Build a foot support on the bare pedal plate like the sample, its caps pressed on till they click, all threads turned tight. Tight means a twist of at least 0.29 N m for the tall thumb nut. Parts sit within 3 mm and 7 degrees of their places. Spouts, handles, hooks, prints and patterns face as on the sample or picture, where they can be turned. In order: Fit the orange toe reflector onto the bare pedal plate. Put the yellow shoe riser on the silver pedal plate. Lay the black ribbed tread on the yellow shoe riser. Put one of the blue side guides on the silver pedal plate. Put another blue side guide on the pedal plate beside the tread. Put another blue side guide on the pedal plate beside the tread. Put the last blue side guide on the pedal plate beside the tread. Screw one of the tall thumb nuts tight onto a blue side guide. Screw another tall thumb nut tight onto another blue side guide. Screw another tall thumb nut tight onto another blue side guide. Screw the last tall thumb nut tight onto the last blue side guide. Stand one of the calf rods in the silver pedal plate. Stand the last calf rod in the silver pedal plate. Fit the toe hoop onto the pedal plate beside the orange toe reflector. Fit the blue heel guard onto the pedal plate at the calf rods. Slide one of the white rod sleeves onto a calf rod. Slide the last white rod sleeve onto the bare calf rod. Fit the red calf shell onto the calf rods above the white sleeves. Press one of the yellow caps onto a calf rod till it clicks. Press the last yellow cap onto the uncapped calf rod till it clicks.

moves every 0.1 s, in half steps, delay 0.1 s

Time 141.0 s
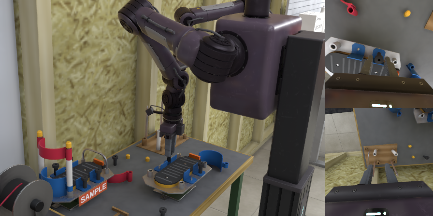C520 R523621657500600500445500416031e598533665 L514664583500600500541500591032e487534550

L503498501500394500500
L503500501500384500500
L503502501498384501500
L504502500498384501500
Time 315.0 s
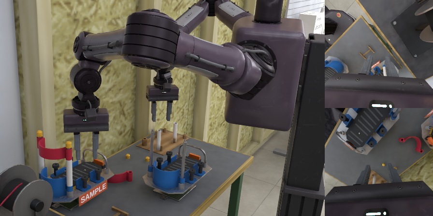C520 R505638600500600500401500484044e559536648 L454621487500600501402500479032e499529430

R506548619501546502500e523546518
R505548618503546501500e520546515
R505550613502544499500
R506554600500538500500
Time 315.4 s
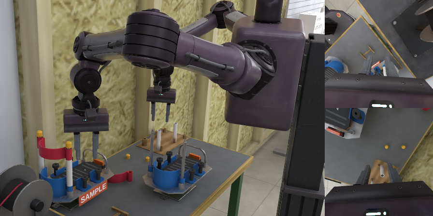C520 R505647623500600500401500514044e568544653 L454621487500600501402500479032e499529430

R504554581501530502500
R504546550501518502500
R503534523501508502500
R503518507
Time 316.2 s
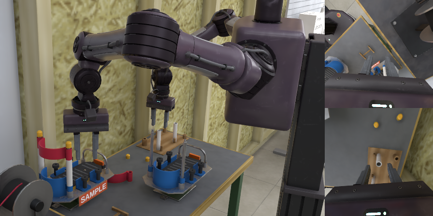C520 R505660641500600500407500538044e570551654 L454621487500600501402500479032e499529430

R503520503
R503538503
R503544501
R503540501
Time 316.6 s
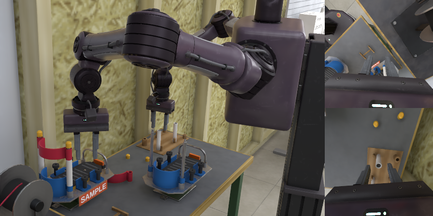C520 R505665641500600500407500538044e568552653 L454621487500600501402500479032e499529430

R505524502500500500500
hold
hold
R503500501500500500460
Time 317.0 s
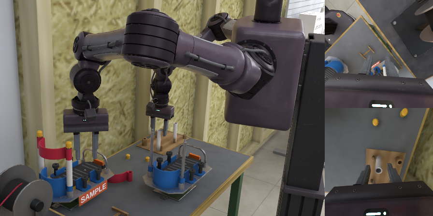C520 R505670641500600500407500538044e566555653 L454621487500600500402500479032e499529430

R503500501500500500460
R503502501500500500460
R503502503500500500460
hold
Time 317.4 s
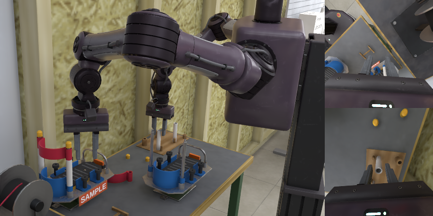C520 R505670641500600500407500538025e566554653 L454621487500600501402500479032e499529430

hold
hold
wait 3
R503488501
R504470500
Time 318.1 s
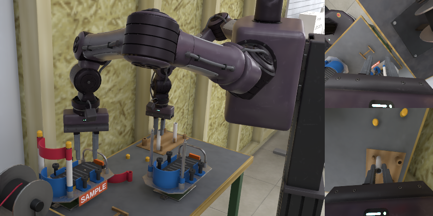C520 R505670641500600500407500538016e566555653 L454621487500600500402500479032e499529430

R504444498
R503424492500496500500
R499414468500486500500
R498416440500476500500
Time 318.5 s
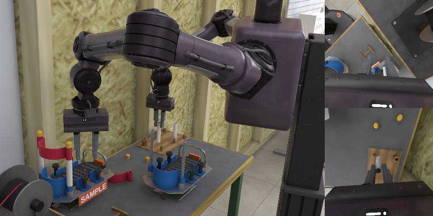C520 R504658640500600500407500536016e570550654 L454621487500600500402500479032e499529430

R496424419499466498500
R495434407499460498500
R492440401500460500500
R492442401500460500500
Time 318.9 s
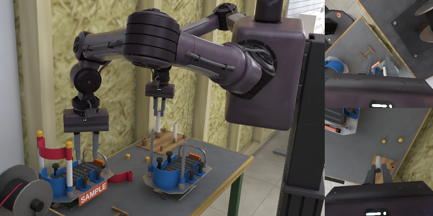C520 R503641623500600500401500513016e569544653 L454621487500600500402500479032e499529430

R492442401499458498500e415454458
R494442400499458498500e414436448
R492440401498458501500e418438440
R492440401498460501500e423434431
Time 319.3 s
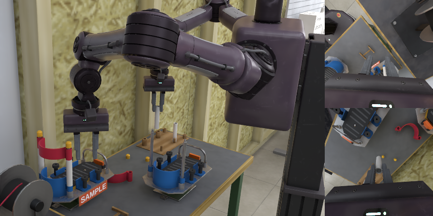C520 R501628600500600501402500481016e558534647 L454621487500600500402500479032e499529430

R492440401499460498500e424438424
R492442401500458500500e427450420
R494442400498458501500e437446414
R494446405497460499500e445444408
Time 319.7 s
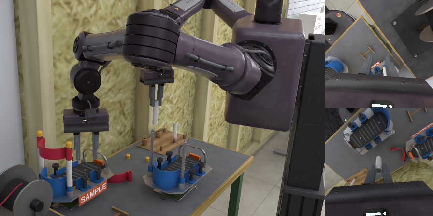C520 R498612575500600501415500448016e545518630 L454621487500600500402500479032e499529430

R495462417499466498500e448462415
R496482434498472501500e452484429
R499502461498482501500
R502516484
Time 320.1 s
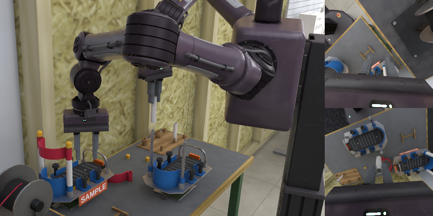C520 R497605559500600501428501430016e540512620 L454621486500600501402500479032e499529430

R503514497500498500500
hold
hold
hold
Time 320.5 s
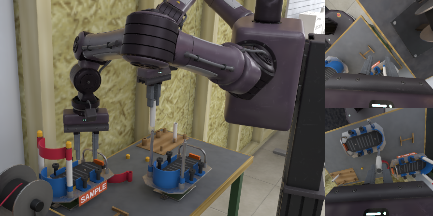C520 R497607557500600500431501427016e538512618 L454621487500600500402500479032e499529430

R507510501498500501500
R509518501499500503500
R507520501
R505516502
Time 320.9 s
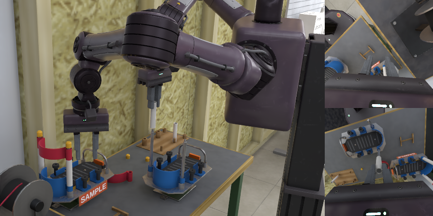C520 R497609556500600500431500427016e538513619 L454621487500600501402500479032e499529430

R503516503
R505516502
R505516502
R503514503
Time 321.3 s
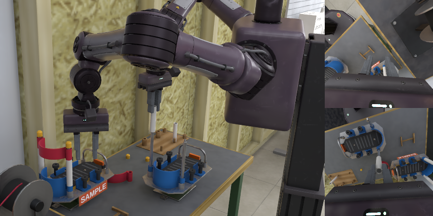C520 R497613556499600500431500427016e536515619 L454621487500600500402500479032e499529430

R503508501
hold
hold
R505500502
